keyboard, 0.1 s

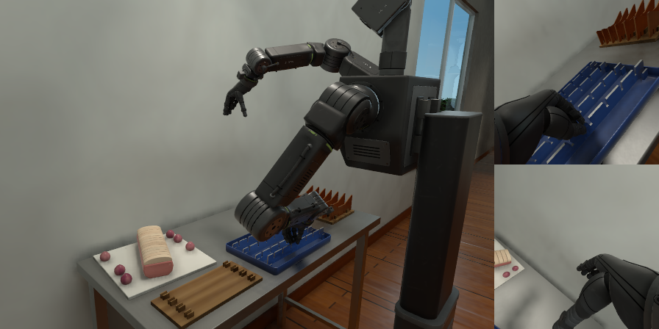R -42 88 1194, 0 100 0, -73 0 69, 81, tips 13 -10 103, 18 89 104, 3 90 105, -11 90 102, -24 88 86. L 179 512 1058, 8 99 12, 54 6 -84, 0, tips 13 -33 105, 18 -47 106, 4 -45 105, -11 -41 102, -24 -42 92. Base. Camera 572, 0 23 97, 100 -2 0

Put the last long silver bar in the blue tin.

-
